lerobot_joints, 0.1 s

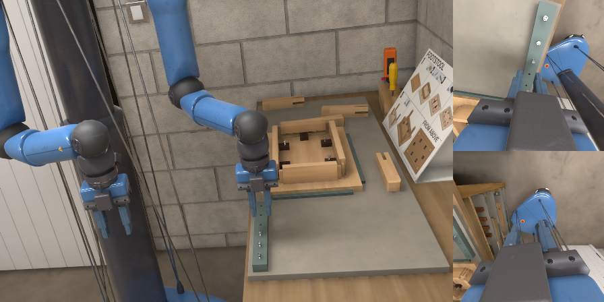R joints -20 -18 124 0 -106 50, 306 -134 167, 0 0 -100, -50 -87 0, 40. L joints -5 -5 101 0 -96 -34, 407 190 103, 0 1 -100, -62 -78 0, 25. Torso joints 831. Base. Camera 1193 -375 753, -76 47 -44, 58 80 -13
{"right_j1.pos": -20.0, "right_j2.pos": -18.0, "right_j3.pos": 123.9, "right_j4.pos": -0.1, "right_j5.pos": -105.6, "right_j6.pos": 49.9, "right_grip.pos": 42, "left_j1.pos": -4.6, "left_j2.pos": -4.6, "left_j3.pos": 100.5, "left_j4.pos": -0.3, "left_j5.pos": -95.9, "left_j6.pos": -33.8, "left_grip.pos": 26, "t1.pos": 831.4, "forward.pos": 0.0, "left.pos": 0.0, "turn_left.pos": 0.0}

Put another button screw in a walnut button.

{"right_j1.pos": -20.1, "right_j2.pos": -18.1, "right_j3.pos": 123.9, "right_j4.pos": -0.1, "right_j5.pos": -105.6, "right_j6.pos": 50.0, "right_grip.pos": 42, "left_j1.pos": -7.2, "left_j2.pos": -2.9, "left_j3.pos": 94.7, "left_j4.pos": 0.2, "left_j5.pos": -91.7, "left_j6.pos": -33.1, "left_grip.pos": 26, "t1.pos": 831.4, "forward.pos": 0.0, "left.pos": 0.1, "turn_left.pos": 0.0}
